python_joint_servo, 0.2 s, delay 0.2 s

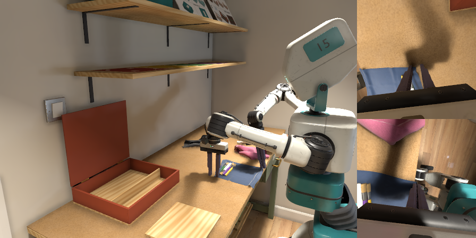R joints 118 46 -121 129 114 -72 -19, 281 -171 31, -23 4 -97, -97 -1 23, 2. L joints 103 8 -110 79 108 -76 -23, 480 7 14, -2 0 -100, 100 1 -2, 27. Torso joints 256. Base. Camera 30 1109 596, 49 -83 -25, -86 -51 -1
right.servo_j([2.067, 0.798, -2.116, 2.256, 1.984, -1.255, -0.326])
right.gripper.move(0.002)
left.servo_j([1.801, 0.139, -1.923, 1.380, 1.886, -1.323, -0.403])
left.gripper.move(0.027)
torso.move(0.256)
base.move(0.000, 0.000, 0.000)

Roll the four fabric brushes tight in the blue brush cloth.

right.servo_j([2.067, 0.798, -2.115, 2.254, 1.986, -1.256, -0.328])
right.gripper.move(0.000)
left.servo_j([1.793, 0.134, -1.923, 1.357, 1.884, -1.326, -0.419])
